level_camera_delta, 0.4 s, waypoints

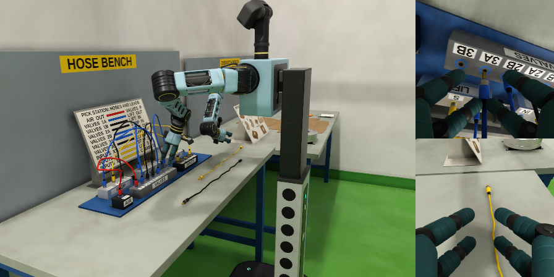R 91 463 1775, 44 45 78, 87 0 -49, 20, tips 19 -18 131, 19 18 131, -19 18 131, -19 -18 131. L -196 462 1430, -34 94 3, -10 0 -99, 40, tips 19 28 131, 19 -28 131, -19 -10 131, -19 9 131. Base. Camera 574, -1 25 97, 100 2 0

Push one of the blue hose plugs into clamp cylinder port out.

R504506511506493496499i500500500m500500500r500499500 L498505499500500500501t500500500i500500500m500517492r500484492 B500500500
